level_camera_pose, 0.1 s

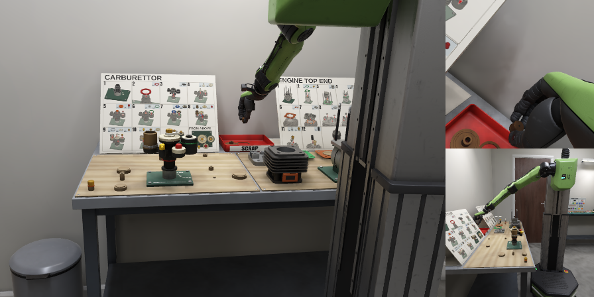R 96 310 1537, -9 98 18, -30 -20 93, 11, tips 15 34 124, 23 60 125, 6 60 125, -10 42 59. Base. Camera 414, 1 27 96, 100 -4 0
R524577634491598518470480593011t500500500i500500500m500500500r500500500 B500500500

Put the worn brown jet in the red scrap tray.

R524583634491598518470480593000t500503499i500497498m500499500
